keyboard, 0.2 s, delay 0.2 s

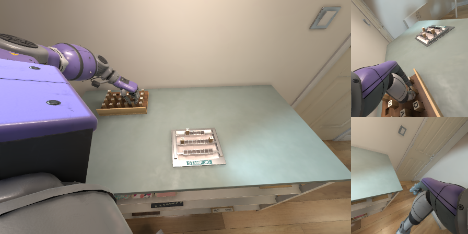R 434 209 -23, 0 100 0, 72 0 69, 96, tips 15 -12 123, 21 106 124, 4 106 125, -13 107 122. L -219 471 537, 0 100 0, -100 0 -7, 2, tips 15 -33 124, 16 -57 125, 7 -44 71, -10 -40 63. Base. Head 46 47. Camera 526, 0 74 68, 100 0 0

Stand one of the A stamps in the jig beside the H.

L> d9 r22 s5 q3 x2 middle 0 0 -2 ring 0 0 -2
